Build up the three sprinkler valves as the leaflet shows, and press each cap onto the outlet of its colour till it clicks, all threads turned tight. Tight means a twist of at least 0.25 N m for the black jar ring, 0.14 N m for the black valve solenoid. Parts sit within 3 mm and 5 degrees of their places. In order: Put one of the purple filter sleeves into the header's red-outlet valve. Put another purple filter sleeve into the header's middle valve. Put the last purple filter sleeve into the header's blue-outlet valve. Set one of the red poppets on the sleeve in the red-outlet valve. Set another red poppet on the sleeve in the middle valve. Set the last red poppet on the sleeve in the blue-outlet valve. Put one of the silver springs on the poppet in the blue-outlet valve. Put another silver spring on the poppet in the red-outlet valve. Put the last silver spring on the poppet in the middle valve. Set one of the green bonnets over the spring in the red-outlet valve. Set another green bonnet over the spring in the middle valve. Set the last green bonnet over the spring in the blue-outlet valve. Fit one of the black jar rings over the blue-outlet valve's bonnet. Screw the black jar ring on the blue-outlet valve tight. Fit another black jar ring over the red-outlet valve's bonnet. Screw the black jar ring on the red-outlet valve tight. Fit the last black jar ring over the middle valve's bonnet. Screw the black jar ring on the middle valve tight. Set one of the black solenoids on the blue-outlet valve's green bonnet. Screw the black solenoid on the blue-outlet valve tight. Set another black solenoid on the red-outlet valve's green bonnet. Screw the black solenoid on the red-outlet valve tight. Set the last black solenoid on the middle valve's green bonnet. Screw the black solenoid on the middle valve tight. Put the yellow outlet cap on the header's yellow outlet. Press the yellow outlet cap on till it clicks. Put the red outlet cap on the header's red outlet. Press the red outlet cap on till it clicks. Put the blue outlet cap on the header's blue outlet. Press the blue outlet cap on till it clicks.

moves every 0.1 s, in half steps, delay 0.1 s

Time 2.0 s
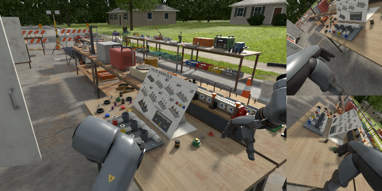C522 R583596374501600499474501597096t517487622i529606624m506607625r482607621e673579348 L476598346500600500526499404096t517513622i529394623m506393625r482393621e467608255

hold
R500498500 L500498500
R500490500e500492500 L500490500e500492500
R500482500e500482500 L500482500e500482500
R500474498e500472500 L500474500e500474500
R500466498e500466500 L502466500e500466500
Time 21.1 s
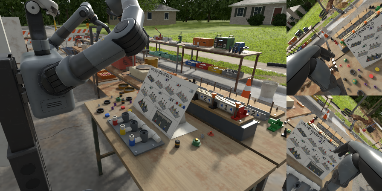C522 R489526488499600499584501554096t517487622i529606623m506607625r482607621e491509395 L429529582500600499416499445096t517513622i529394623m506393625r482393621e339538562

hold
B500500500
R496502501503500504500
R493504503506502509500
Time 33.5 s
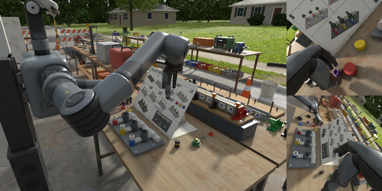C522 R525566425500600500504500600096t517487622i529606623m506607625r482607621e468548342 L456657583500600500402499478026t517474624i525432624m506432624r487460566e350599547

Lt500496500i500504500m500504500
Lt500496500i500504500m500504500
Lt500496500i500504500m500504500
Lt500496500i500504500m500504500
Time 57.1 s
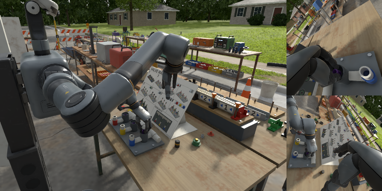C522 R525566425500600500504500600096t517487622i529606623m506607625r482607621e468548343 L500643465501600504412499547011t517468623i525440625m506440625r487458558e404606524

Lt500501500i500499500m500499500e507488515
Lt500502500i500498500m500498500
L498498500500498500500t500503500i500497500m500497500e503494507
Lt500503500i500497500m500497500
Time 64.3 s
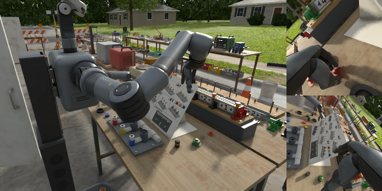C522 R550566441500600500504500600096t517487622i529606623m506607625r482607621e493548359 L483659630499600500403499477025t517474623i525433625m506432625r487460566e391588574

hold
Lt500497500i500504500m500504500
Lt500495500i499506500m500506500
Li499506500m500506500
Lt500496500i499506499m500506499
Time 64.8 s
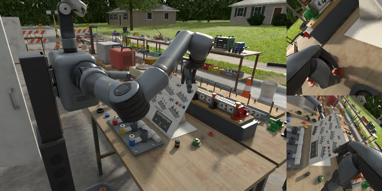C522 R550566441500600500504500600096t517487622i529606623m506607625r482607621e493548359 L483659630499600500403499477016t517470623i525438625m506438625r487460566e391588574

Lt500496500i499506499m500506499
Lt500496500i499506500m500506500
Lt500496500m500505500
Lt500496500i500504500m500505500
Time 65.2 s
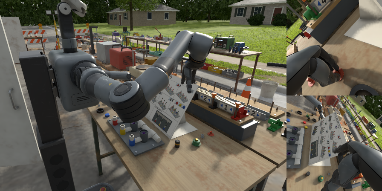C522 R550566441500600500504500600096t517487622i529606623m506607625r482607621e493548359 L483659630499600500403499477006t517466624i524444625m506444625r487460566e391588574

Lt500498499i500501499m500501499
Lt501494498i500502499m500502498r500500499
L498496500t501492497i500503499m500503498r500500497
L498476498
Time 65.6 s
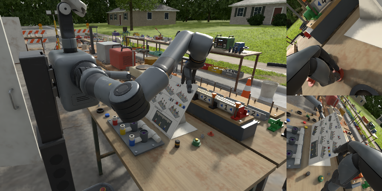C522 R550566441500600500504500600096t517487622i529606623m506607625r482607621e493548359 L483659630499600500403499477004t517465623i524445625m506444624r487460565e391588574

L497454493t500496499i500503499r500500497
L486442468500506500500r500500497
L475440442500514500500
L463454422500520500500t500495499r500500497
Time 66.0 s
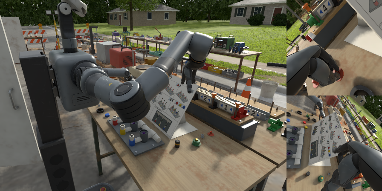C522 R550566441500600500504500600096t517487622i529606623m506607625r482607621e493548359 L480647623499600500402499482004t517465623i524446624m506444625r487460562e381584575

L458470408500522500500t500494498r500499498
L459484400498524500500t501493498m500504498r500499498
L462490397498526502500r500499498e440470493
L468492396498528502500r500499498e450468493
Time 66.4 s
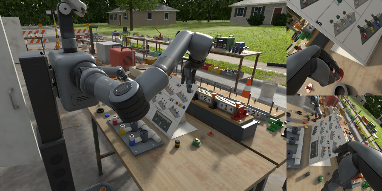C522 R550566441500600500504500600096t517487622i529606623m506607625r482607621e493548359 L471642602499600501400499499004t517465623i524445624m506444624r487459559e365578574

L472490395498528500500t500493498i500503499r500499498
L476490395498530500500
L478492394498532500500
L482492394498532500500
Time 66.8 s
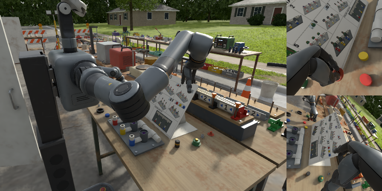C522 R550566441500600500504500600096t517487622i529606623m506607625r482607621e493548358 L466640579499600500402499522003t517465623i524446624m506444624r487458557e357572572

L488490392500532500500
L492490394500530500500
L494492393498530500500t500494498i500502499
L500490394498530500500t500496499m500503499
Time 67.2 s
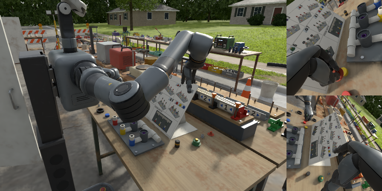C522 R550566441500600500504500600096t517487622i529606623m506607625r482607621e493548358 L464638555499600501410499544003t517465623i524446624m506444624r487458557e356572572

L504490393498530500500r500500501
L506490393498528500500
L509490397500526500500i500501500
L513492408500524500500
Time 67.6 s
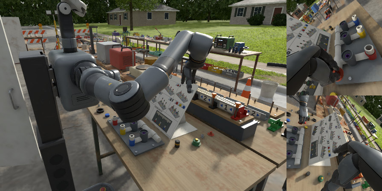C522 R550566441500600500504500600096t517487622i529606623m506607625r482607621e493548358 L465635532499600500422499562004t517465623i524445624m506444625r487458558e362580572

L513496420498520500500
L510510443498518500500
L504520469500516500500
L502516487500510500500
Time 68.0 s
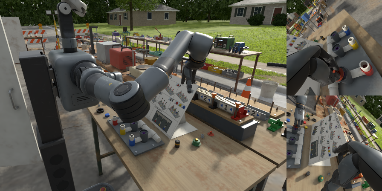C522 R550566441500600500504500600096t517487622i529606623m506607625r482607621e492548358 L467637518499600500432499573004t517465623i524445625m506444625r487458558e370587571

hold
Lt500495498i500502499r500500501
hold
L500502500498500498500t500494498m500504498
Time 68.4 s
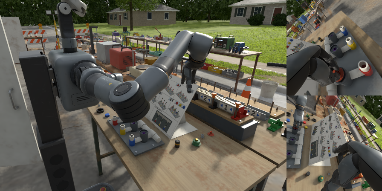C522 R550566441500600500504500600096t517487622i529606623m506607625r482607621e493548358 L467638518499600500433499574004t517465623i524445624m506444625r487458559e371587571

L502508500495498495500r500500499
L502514502492498491500
L498516502492498491500
L498512502495500495500
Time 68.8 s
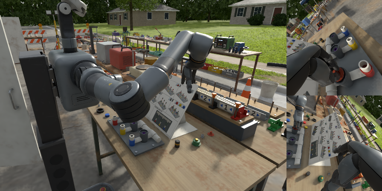C522 R550566441500600500504500600096t517487622i529606623m506607625r482607621e493548358 L468641518504600495432506573004t517465623i524445624m506444625r487458558e368587570

L498512502
L500512500
hold
hold
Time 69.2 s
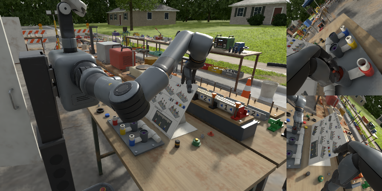C522 R550566441500600500504500600096t517487622i529606623m506607625r482607621e493548358 L467643518505600495432507573004t517465623i524445624m506445624r487458558e367588569

hold
L500502500500498500500t500496500m500503499
Lt500499500i500501500m500501500
Lt500501500i500499500m500499500
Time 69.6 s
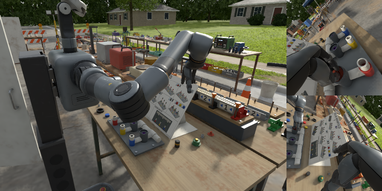C522 R550566441500600500504500600096t517487622i529606623m506607625r482607621e493548358 L467643518505600495432507573004t516465623i524445624m506444625r487458558e367588569

L500502500500498500500i500498500m500499500
Lt500502500i500497500m500498500
L500500500t500502500i500497500m500497500
Lt500506500i501493500m500492500r500501501
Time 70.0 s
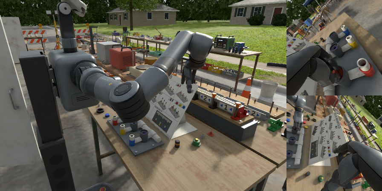C522 R550566441500600500504500600096t517487622i529606623m506607625r482607621e493548358 L467643518505600495431507572009t516467623i524443624m506442625r487458558e367588569

L500500500500498500500t500507500i501491500m500489500r500501505
Lt500505500m500492500
L498496502t500505501r500501506
L499476504500502500500i500498501r500501505
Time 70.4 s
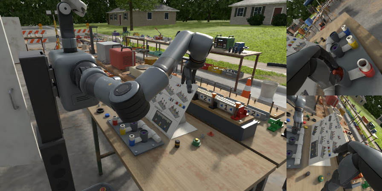C522 R550566441500600500504500600096t517487622i529606623m506607625r482607621e492548358 L468642518505600495430507571022t516471623i525434624m506432625r487459563e366588569

L501458514500504500500t501505501
L505458548500496500500t500501500i500499500m500501500
L509468582500484500500t500499500
L511476602500476500500
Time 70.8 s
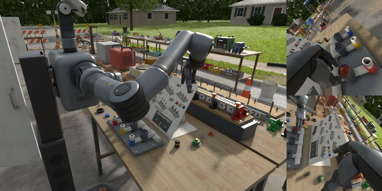C522 R550566441500600500504500600096t517487622i529606623m506607625r482607621e492548358 L469634529505600495427507568025t517475624i525433625m506433625r487460566e365580573

L512482608500472502500
L512484608500468502500
L512484606500466502500
L512484606502464502500
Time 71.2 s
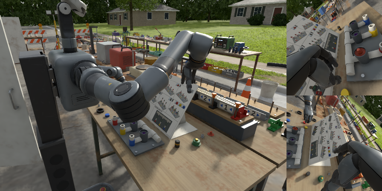C522 R550566441500600500504500600096t517487622i529606623m506607625r482607621e493548358 L471630553505600496413506549024t517474624i525433624m506433625r487460566e361572574

L512484604502464502500
L511484600500464502500
L512486595500462502500
L512486593502462502500
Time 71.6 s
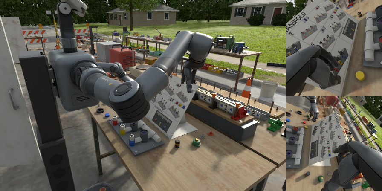C522 R550566441500600500504500600096t517487622i529606623m506607625r482607621e493548358 L474627575504600498403504523024t517474624i525433624m506433625r487460566e361570575

L511486591502462502500
L511486591500462502500
L509486592500462502500
L509486592502462502500
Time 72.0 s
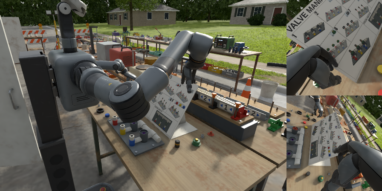C522 R550566441500600500504500600096t517487622i529606623m506607625r482607621e492548358 L476624596503600499400503494024t517474624i525433624m506433625r487460566e364570576

L511486591502462502500
L511486591500464500500
L512486595500464500500
L511486598500462502500
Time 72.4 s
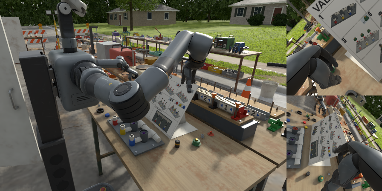C522 R550566441500600500504500600096t517487622i529606623m506607625r482607621e493548358 L479621617502600500406502466024t517474624i525433624m506433625r487460566e371572578

L511484602500462502500
L514484603500464502500
L514484605500464502500
L511484602500468502500
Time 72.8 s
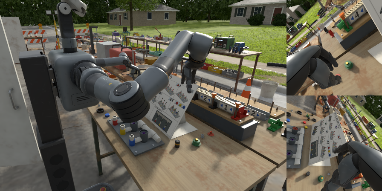C522 R550566441500600500504500600096t517487622i529606623m506607625r482607621e492548358 L481618640500600499420499441024t517474624i525433624m506433625r487460566e384573580

L512488593502470502500
L511498577502474500500
L507508556502478500500
L504508530
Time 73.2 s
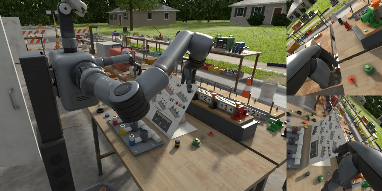C522 R550566441500600500504500600096t517487622i529606623m506607625r482607621e492548358 L483617657500600499433499426024t517473624i525433624m506433625r487460566e399572581

hold
hold
L500500498500500500500
L500500500
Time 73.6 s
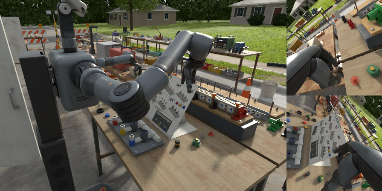C522 R550566441500600500504500600096t517487622i529606623m506607625r482607621e492548358 L483617658499600500434499425024t517473624i525433624m506433625r487460566e400572581

hold
hold
R500508500e500508500 L500506500e498508500
R500520500e500522500 L500520498e498522500
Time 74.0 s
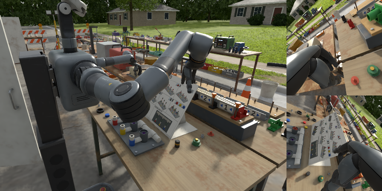C522 R550566441500600500504500600096t517487622i529606623m506607625r482607621e493548358 L483618658499600500434499425024t517473624i525433624m506433625r487460566e400572581

R500534500e500536500 L500534500e500536500
R500546500e500544500 L500546500e500544500
R500554500e498550498 L500556500e500548498
R500550500e498548498 L500552500e502546498
